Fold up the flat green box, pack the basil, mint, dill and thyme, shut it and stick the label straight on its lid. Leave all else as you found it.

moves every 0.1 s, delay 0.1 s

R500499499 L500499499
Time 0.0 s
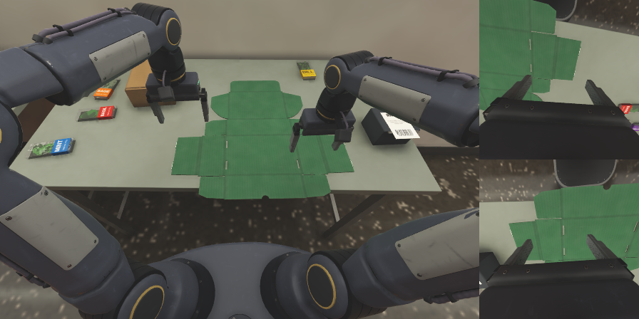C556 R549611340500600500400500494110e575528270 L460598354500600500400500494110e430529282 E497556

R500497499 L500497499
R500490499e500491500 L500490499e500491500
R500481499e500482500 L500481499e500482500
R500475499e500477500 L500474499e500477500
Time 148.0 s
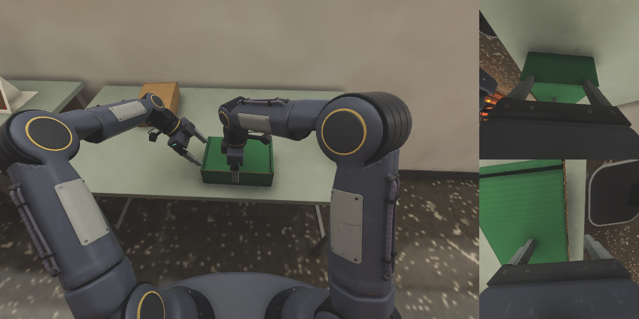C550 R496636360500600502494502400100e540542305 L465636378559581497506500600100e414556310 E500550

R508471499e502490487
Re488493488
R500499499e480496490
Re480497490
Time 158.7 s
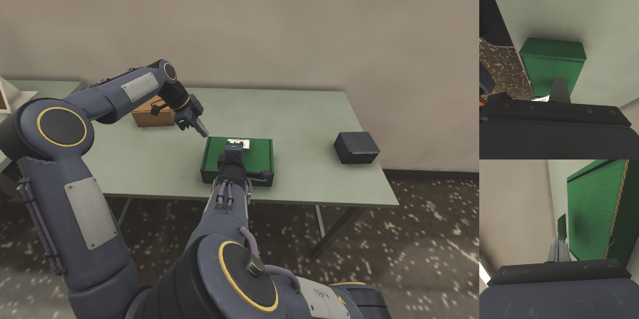C550 R496617368505534594499594466000e494545254 L469619382542591498505500600000e425550309 E500550

hold
L501499499
hold
R501503499 L505500499
R501518498 L522506498
R501533497500501501500e490511521 L539512497
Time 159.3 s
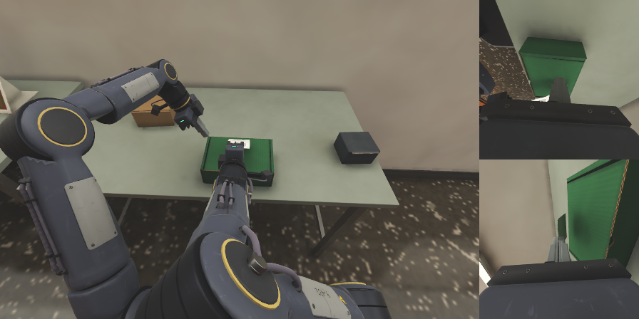C550 R496617368505534594499594466000e494545254 L470619382542591498505500600000e426550309 E500550

R501537494e488514521 L548515497
R500532491 L548517496
R500518492 L544523494
L535526493
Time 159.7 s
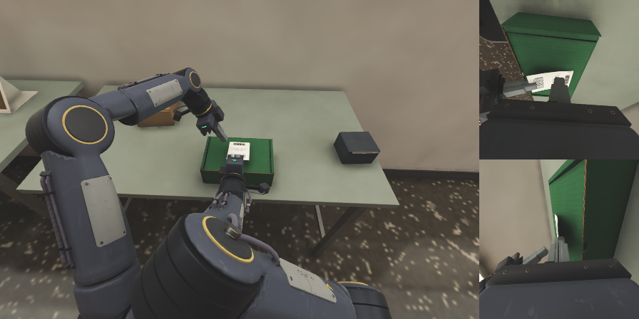C550 R496631366506534594498594466000e489550261 L488625381542591498505500600000e433551313 E500550

L521523495
L508516499
L501508507
R501499499500500500514 L500504514
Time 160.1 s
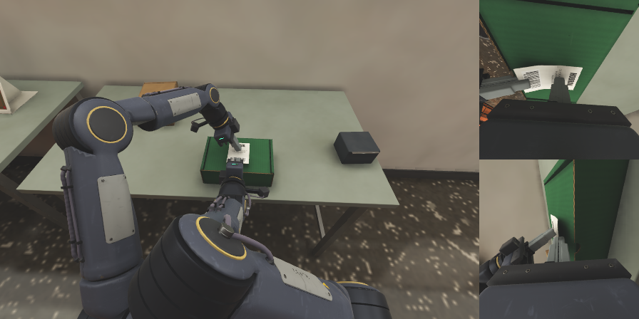C550 R496632365506534594498594466000e488551261 L497634380542591498505500600000e437554316 E500550

L501504519
L501503518
R500498498 L501503510
hold
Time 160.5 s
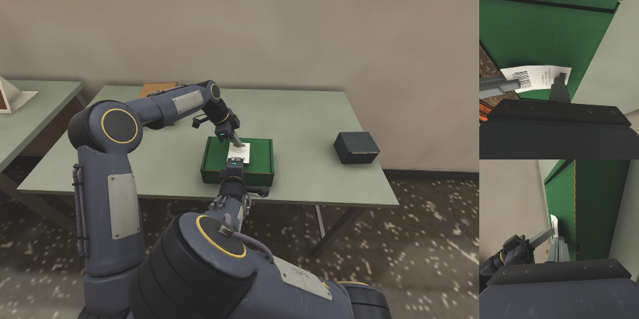C550 R496632366506534594498594466000e488551262 L498634386543590498505500600000e440558320 E500550

R500496498 L500504500
R501496495500500500495
R500493485
R500490481e506492479
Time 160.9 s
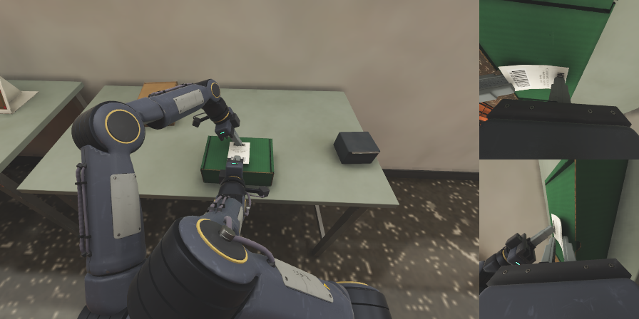C550 R496631365506534594498594466014e488551260 L498634387543590498505500600000e440559321 E500550

R501490501
R503494527
R503501540
R503506536e501506538
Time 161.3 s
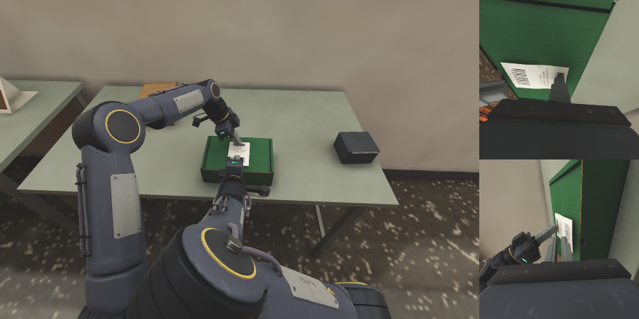C550 R496628364506534594498594466008e490549260 L497634387543590498505499600000e440559321 E500550

R503511525e501507532
R502514512
R500510495
R499505483
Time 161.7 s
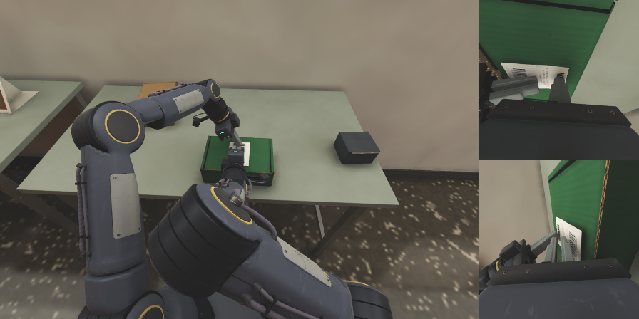C550 R497632377506534594498594466007e489552272 L497634387543590498505499600000e440559321 E500550

R498505475
R498504473e500496482
R499504472e501495482
R499504475e500496483
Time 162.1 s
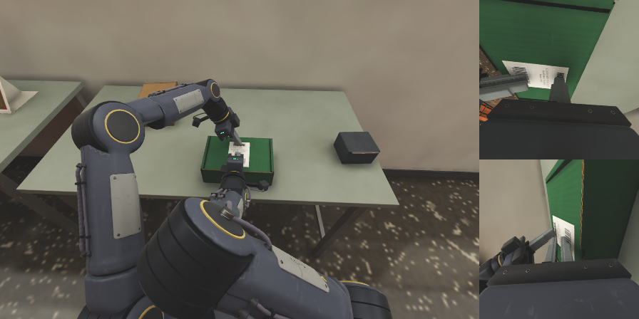C550 R496632370506532594498595468007e488552266 L497634387543590498505499600000e440559321 E500550

R500504483e500498488
Re501498495
hold
hold
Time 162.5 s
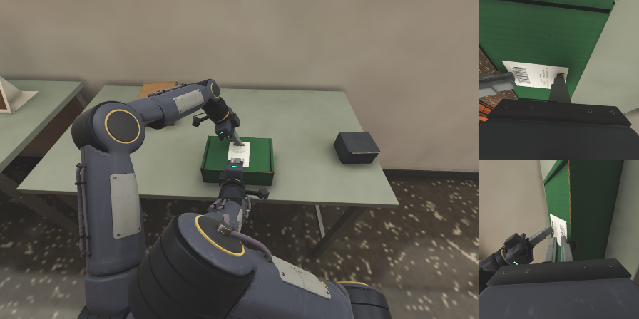C550 R496633365506532595498595468006e488552262 L497634387543590498505499600000e440559321 E500550

R504485490 L492487499
R509467486498500500540 L483471496500500501540
R518456488499500500540e538464480 L472466490501500500540
R526461495499500500540e548462496 L465475485500500500540
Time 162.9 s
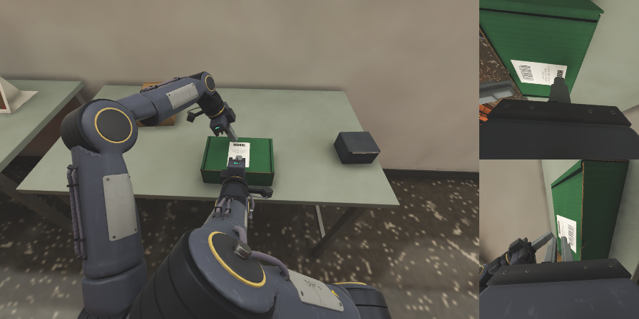C550 R498626362506534594498594466008e492547256 L494629386542591498505500600000e438556318 E500550

R533464501500500501540e545469497 L459483484500500500540
R535465502500500500538e539477492 L458486483500500500538
R535465500e539479489 L458486482
R532468501e538483490 L459487482
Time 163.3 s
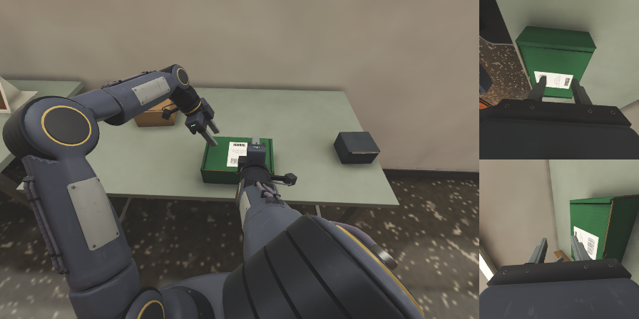C550 R510611362505535594498594465048e510533253 L478621380542591499505499600051e428549309 E500550

R521481500 L458487482
R508493500 L458487483
L457487483
L460488483
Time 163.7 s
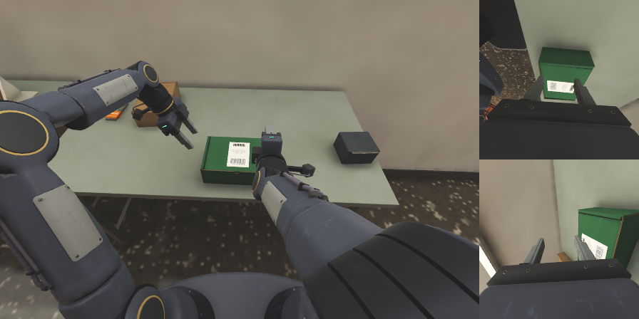C550 R519603362505535594498594465060e521529250 L460615373543591499505499600060e419544299 E500550

L476492489
hold
hold
hold
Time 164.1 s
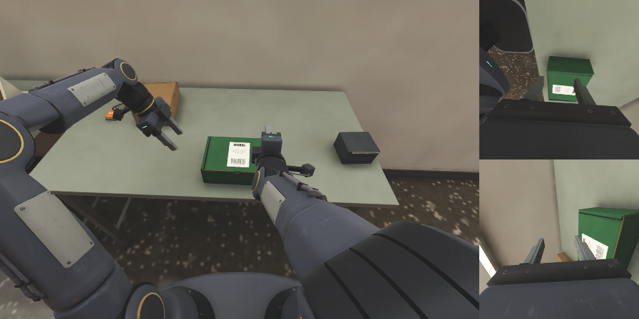C550 R519603362506535594498594465060e521529250 L449612369543590499505499600060e416542294 E500550

L501499499
hold
hold
R500500498
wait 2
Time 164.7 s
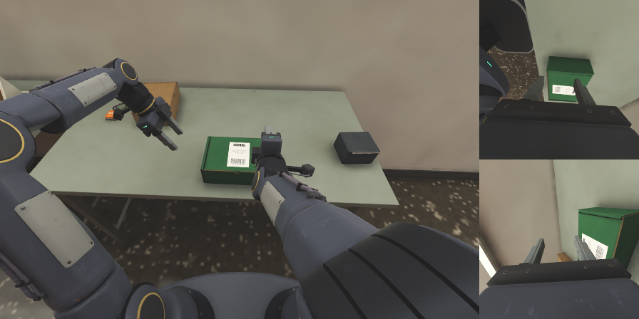C550 R518603362506535594498594466060e521529250 L449612369542591498505500600060e416542294 E500550

hold
hold
hold
hold
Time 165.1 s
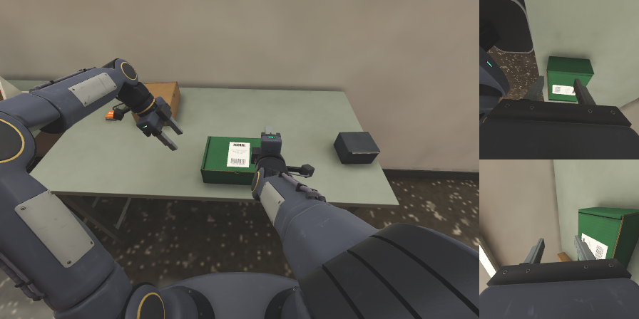C550 R518603362506535594498594466060e521529250 L449612369542591498505500600060e416542294 E500550

hold
hold
hold
hold
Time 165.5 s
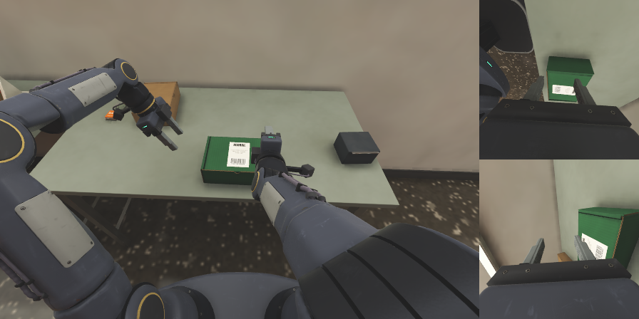C550 R518603362506535594498594466060e521529250 L449612369542591498505500600060e416542294 E500550

done
